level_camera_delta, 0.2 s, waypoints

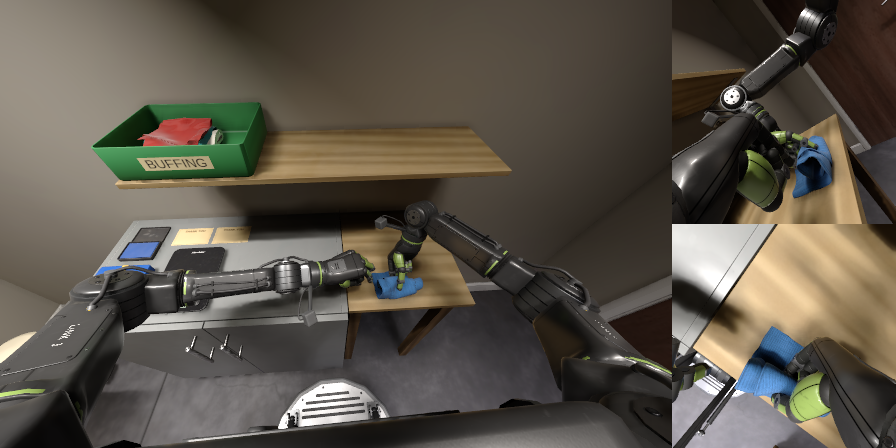R 178 608 305, -5 58 -81, -16 80 58, 4, tips 14 33 124, 16 58 124, 7 45 63, -10 43 56, -22 41 51. L 87 551 291, 59 79 17, -76 62 -21, 0, tips 21 -44 80, 17 -48 124, 6 -43 74, -10 -40 66, -22 -38 60. Base. Camera 1441, 0 75 67, 100 0 0

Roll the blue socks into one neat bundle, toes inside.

R500501503501500500496t502510497i501492498m500500500r500500500l500500501 L519497496500500501500t500499501i500501500m500500500r500500500l500500500 B500500500
